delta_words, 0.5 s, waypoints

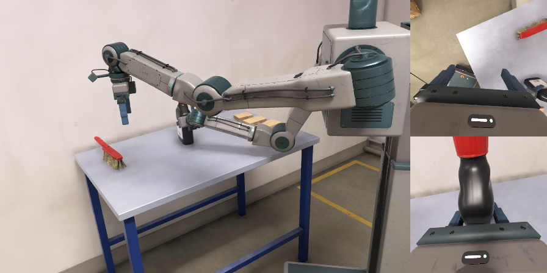R -140 576 1588, -36 38 85, 92 0 39, 58. L -299 375 1145, 0 100 0, -13 0 99, 110. Camera 680, -3 38 92, 100 7 0

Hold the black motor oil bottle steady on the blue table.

R right 0 tipaway 0 close 10 L right 0
